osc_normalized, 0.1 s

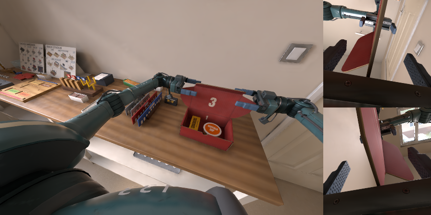R 622 -88 200, -4 100 0, -100 -4 0, 106. L 612 98 202, 3 -100 1, 100 3 1, 106. Base. Head 27 40. Camera 105 38 476, 68 35 -64, 45 -89 0

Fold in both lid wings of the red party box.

[-0.033, 0.008, 0.000, 0.000, 0.000, 0.000, -0.93, -0.034, -0.008, 0.000, 0.000, 0.000, 0.000, -0.92, 0.000, 0.000, 0.000, 0.000, 0.000]
